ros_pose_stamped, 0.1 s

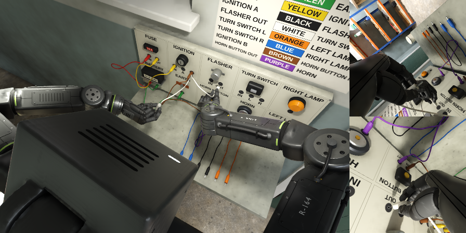R 600 39 221, 98 19 2, -4 31 -95, 4, tips 12 30 105, 20 47 105, 5 46 105, -9 36 47, -18 35 43. L 427 181 244, 87 -43 -24, 49 84 24, 7, tips 13 -27 105, 20 -46 106, 5 -47 105, -9 -36 47, -18 -35 43. Base. Camera 79 -82 868, 47 26 -84, 48 -88 -1
right_pose: {position: {x: 0.6001, y: 0.0393, z: 0.2208}, orientation: {x: -0.463, y: 0.526, z: -0.362, w: 0.614}}
right_gripper: {position: 0.0039}
right_thumb: {thumb_x: 0.0121, thumb_y: 0.0299, thumb_z: 0.1047}
right_index: {index_x: 0.0200, index_y: 0.0470, index_z: 0.1052}
right_middle: {middle_x: 0.0050, middle_y: 0.0458, middle_z: 0.1052}
right_ring: {ring_x: -0.0085, ring_y: 0.0360, ring_z: 0.0469}
right_little: {little_x: -0.0181, little_y: 0.0347, little_z: 0.0428}
left_pose: {position: {x: 0.4266, y: 0.1814, z: 0.2441}, orientation: {x: 0.276, y: 0.738, z: -0.065, w: 0.612}}
left_gripper: {position: 0.0067}
left_thumb: {thumb_x: 0.0132, thumb_y: -0.0275, thumb_z: 0.1049}
left_index: {index_x: 0.0204, index_y: -0.0464, index_z: 0.1056}
left_middle: {middle_x: 0.0051, middle_y: -0.0472, middle_z: 0.1050}
left_ring: {ring_x: -0.0089, ring_y: -0.0359, ring_z: 0.0472}
left_little: {little_x: -0.0183, little_y: -0.0348, little_z: 0.0427}
base: {forward: 0.0000, left: 0.0000, turn_left: 0.000}

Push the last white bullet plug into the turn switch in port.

right_pose: {position: {x: 0.6057, y: 0.0401, z: 0.2210}, orientation: {x: -0.461, y: 0.529, z: -0.365, w: 0.612}}
right_gripper: {position: 0.0000}
right_thumb: {thumb_x: 0.0131, thumb_y: 0.0392, thumb_z: 0.1017}
right_index: {index_x: 0.0188, index_y: 0.0420, index_z: 0.1033}
right_middle: {middle_x: 0.0048, middle_y: 0.0419, middle_z: 0.1033}
right_ring: {ring_x: -0.0090, ring_y: 0.0355, ring_z: 0.0473}
right_little: {little_x: -0.0177, little_y: 0.0344, little_z: 0.0432}
left_pose: {position: {x: 0.4266, y: 0.1815, z: 0.2441}, orientation: {x: 0.277, y: 0.738, z: -0.065, w: 0.612}}
left_gripper: {position: 0.0000}
left_thumb: {thumb_x: 0.0150, thumb_y: -0.0420, thumb_z: 0.1001}
left_index: {index_x: 0.0184, index_y: -0.0385, index_z: 0.1024}
left_middle: {middle_x: 0.0046, middle_y: -0.0419, middle_z: 0.1021}
left_ring: {ring_x: -0.0086, ring_y: -0.0356, ring_z: 0.0474}
left_little: {little_x: -0.0179, little_y: -0.0344, little_z: 0.0435}
base: {forward: 0.0000, left: -0.0002, turn_left: 0.000}
